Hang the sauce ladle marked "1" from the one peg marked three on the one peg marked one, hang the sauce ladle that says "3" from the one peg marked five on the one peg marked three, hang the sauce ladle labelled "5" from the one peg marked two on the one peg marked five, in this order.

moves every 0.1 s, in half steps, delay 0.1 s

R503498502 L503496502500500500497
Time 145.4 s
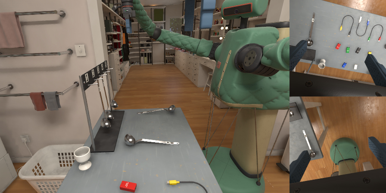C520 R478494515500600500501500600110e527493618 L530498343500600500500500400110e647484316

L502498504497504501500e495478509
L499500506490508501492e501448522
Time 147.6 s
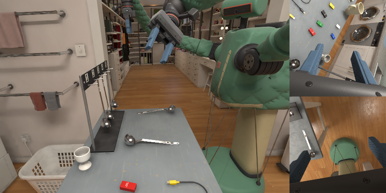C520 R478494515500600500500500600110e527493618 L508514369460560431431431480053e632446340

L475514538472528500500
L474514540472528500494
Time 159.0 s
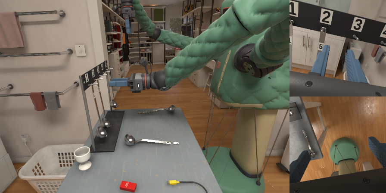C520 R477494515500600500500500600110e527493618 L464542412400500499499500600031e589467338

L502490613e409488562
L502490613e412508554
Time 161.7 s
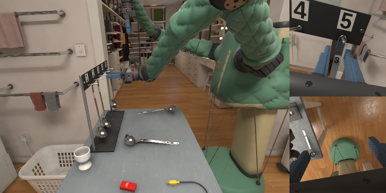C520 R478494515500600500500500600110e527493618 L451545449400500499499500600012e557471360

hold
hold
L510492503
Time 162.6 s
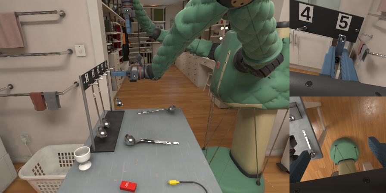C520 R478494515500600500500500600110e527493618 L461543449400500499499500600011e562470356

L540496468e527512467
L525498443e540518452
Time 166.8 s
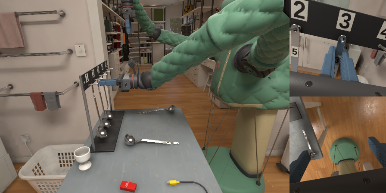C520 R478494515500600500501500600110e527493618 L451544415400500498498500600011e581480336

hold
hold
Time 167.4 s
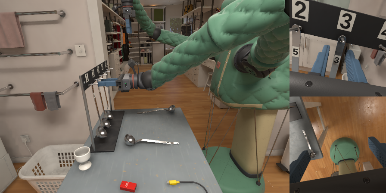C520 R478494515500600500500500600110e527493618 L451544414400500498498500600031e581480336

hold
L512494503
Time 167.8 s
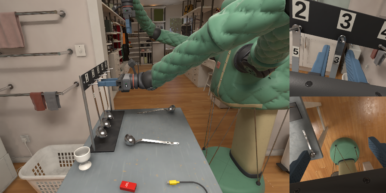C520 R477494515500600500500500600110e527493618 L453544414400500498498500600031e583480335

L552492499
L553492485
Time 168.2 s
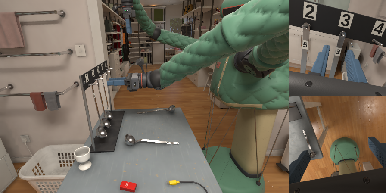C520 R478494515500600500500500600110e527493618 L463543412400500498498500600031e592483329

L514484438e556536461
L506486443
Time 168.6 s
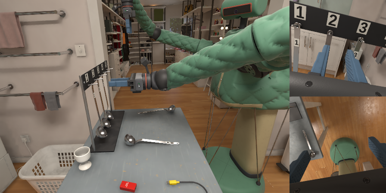C520 R478494515500600500501500600110e527493618 L465541400400500498498500600031e604489321

R501498505 L489496491
L491498499
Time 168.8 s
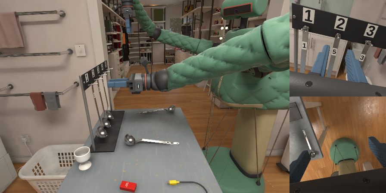C520 R478494515500600500500500600110e527493618 L464541397400500498498500600031e604490321

hold
R504496500
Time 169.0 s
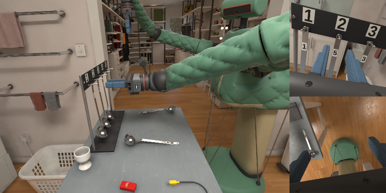C520 R477494515500600500500500600110e527493618 L463542397400500498498500600031e604490321

L504494500
hold
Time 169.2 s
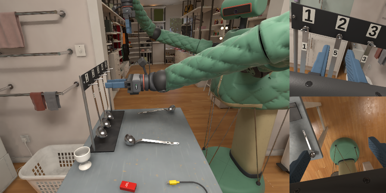C520 R477494515500600500500500600110e527493618 L463541397400500498498500600031e604490321

hold
L496500502
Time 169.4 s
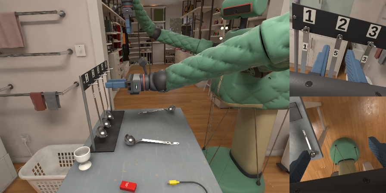C520 R478494515500600500500500600110e527493618 L463541397400500498498500600031e604490321

L490504501
L478508501498502499500
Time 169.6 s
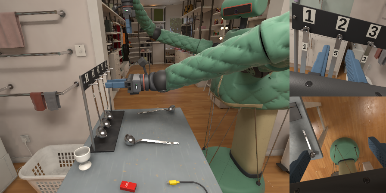C520 R478494515500600500501500600110e527493618 L462542397400500498498500600031e603489322

L468512502
L464508502500500500500
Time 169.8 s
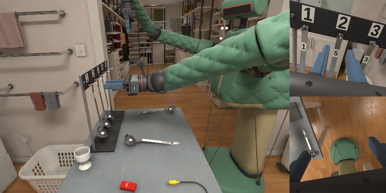C520 R477494515500600500500500600110e527493618 L459543397400500499499501600031e599488323

L467502501
L474496501
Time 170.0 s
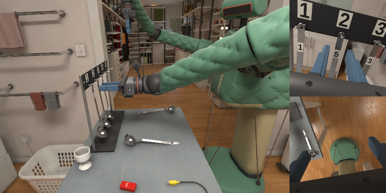C520 R477494515500600500500500600110e527493618 L455544397400500498498500600031e596487325

L486496501
L495494501
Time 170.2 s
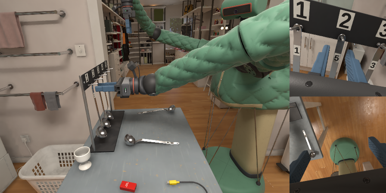C520 R477494515500600500500500600110e527493618 L452545397400500498498500600031e594487326

hold
hold
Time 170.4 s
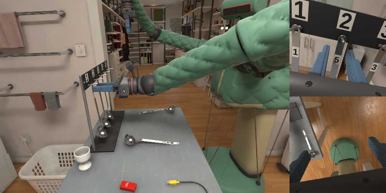C520 R478494515500600500500500600110e527493618 L451544397400500498498500600031e594487326

L503496502500500500469
hold
hold
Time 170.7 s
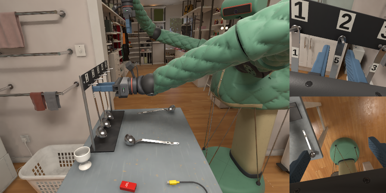C520 R477494515500600500501500600110e527493618 L451544397400500498498500600031e594487326

hold
hold
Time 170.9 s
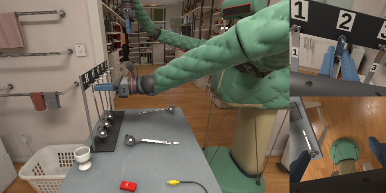C520 R477494515500600500501500600110e527493618 L451544397400500498498500600011e594487326

hold
hold
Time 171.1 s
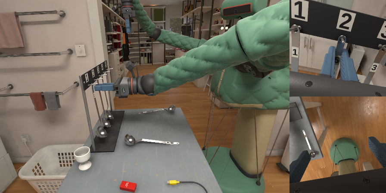C520 R477494515500600500501500600110e527493618 L451544397400500498498500600011e594487326

hold
L511492502
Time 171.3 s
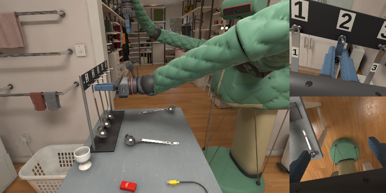C520 R477494515500600500500500600110e527493618 L451544397400500498498500600011e594487326

L520488502
L534488502
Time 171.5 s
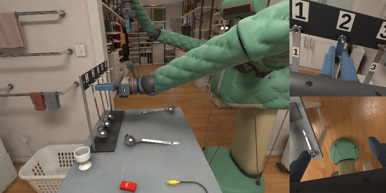C520 R477494515500600500500500600110e527493618 L453544397400500498498500600011e596487325

L545488503
L554488507
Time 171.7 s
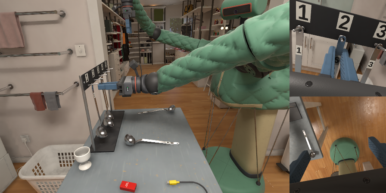C520 R477494515500600500500500600110e527493618 L458543397400500498498500600011e600488323

L556490512
L546494528
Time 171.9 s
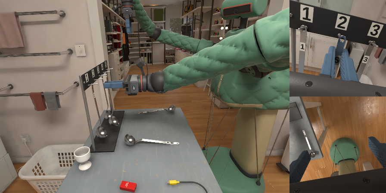C520 R478494515500600500500500600110e527493618 L464542398400500499499500600011e604489321

L532494547
L517496573e438470533
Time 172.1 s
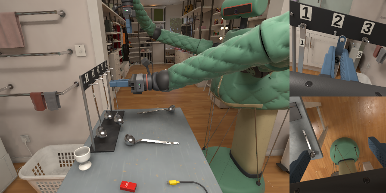C520 R478493515500600500501500600110e527493618 L467542402400500498498500600011e603488322

L506496595
R502498504 L501496603
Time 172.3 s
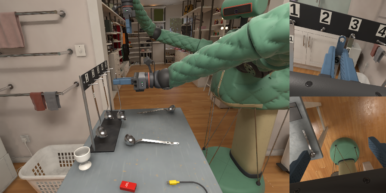C520 R477494515500600500500500600110e527493618 L468542412400500498498500600011e594483327

L501496608
L500496609
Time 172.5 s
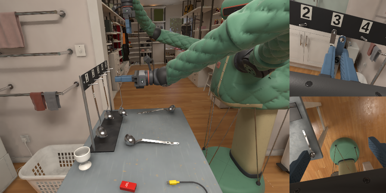C520 R477494515500600500500500600110e527493618 L468542423400500498498500600011e585477335

L500496609
R504496500 L500496598e409478578
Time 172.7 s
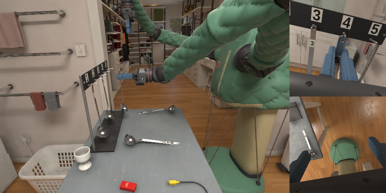C520 R477494515500600500500500600110e527493618 L467542435400500498498500600011e575473344

L495496586
L482498561
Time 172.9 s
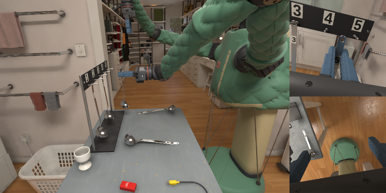C520 R478494515500600500500500600110e527493617 L467542444400500498498500600011e567470351

L469498540
L468496518
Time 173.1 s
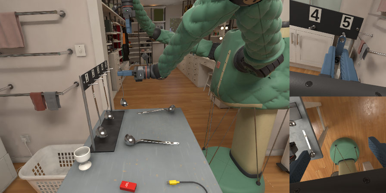C520 R478494515500600500501500600110e527493617 L463542449400500498498500600011e562469356

L478498506
L490498501
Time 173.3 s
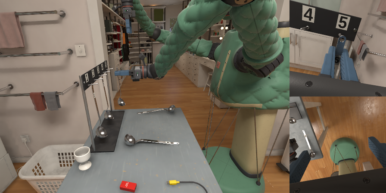C520 R478494515500600500500500600110e527493617 L460542450400500498498500600011e561469357

L499496502
hold
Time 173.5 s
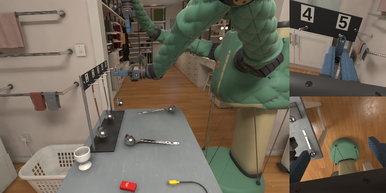C520 R478494515500600500501500600110e527493617 L460542450400500498498500600011e561469357

R502498504
L501496503
L495498501
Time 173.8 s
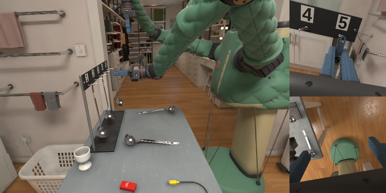C520 R478494515500600500500500600110e527493618 L460542450400500498498500600011e561469358

L487500502
L483500501
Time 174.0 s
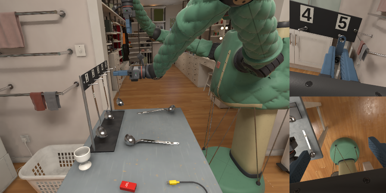C520 R478494515500600500500500600110e527493618 L459543450400500498498500600011e560469358

L483498501
L480500502
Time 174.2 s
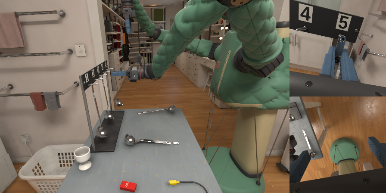C520 R478494515500600500500500600110e527493617 L456543450400500498498500600011e559470359

L476500502
L476500502
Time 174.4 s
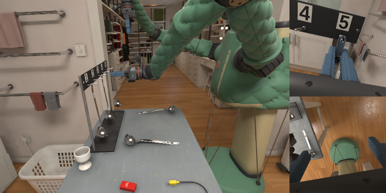C520 R478494515500600500500500600110e527493618 L454544449400500498498500600011e558470360

L483500501
hold
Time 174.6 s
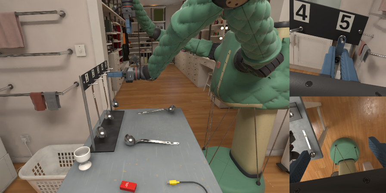C520 R477494515500600500500500600110e527493618 L451544449400500498498500600011e557470360

L501498503
hold
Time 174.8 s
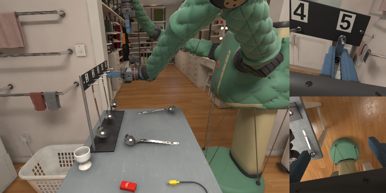C520 R478494515500600500500500600110e527493618 L451544449400500498498500600011e557470360

hold
L502496501500500500520
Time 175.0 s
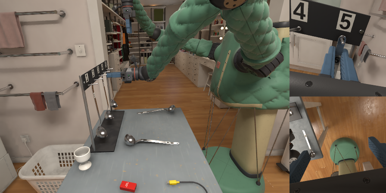C520 R478494515500600500500500600110e527493618 L451544449400500498498500600011e557470360

hold
hold
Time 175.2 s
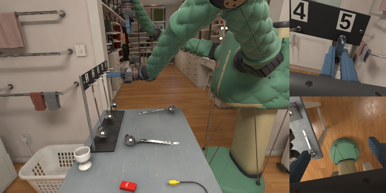C520 R478494515500600500500500600110e527493618 L451544449400500498498500600024e557470360

hold
L505496503
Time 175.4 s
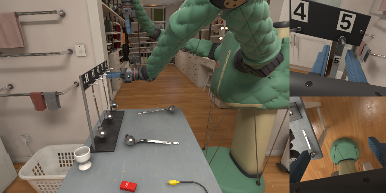C520 R478494515500600500500500600110e527493618 L451544449400500498498500600031e557470360

L512496503e492510502
L521496503e494512499
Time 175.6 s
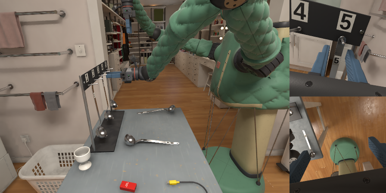C520 R478494515500600500500500600110e527493618 L451544449400500498498500600031e557471360

L536496503e499508495
L553492501499500502540e505504491
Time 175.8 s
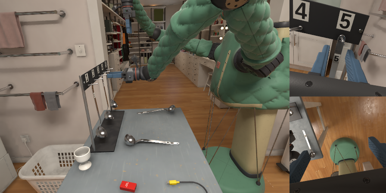C520 R478494515500600500500500600110e527493618 L454544450400500498498500600031e558471359

L567488498499500502540e515500486
L570482493500500500540e526496480
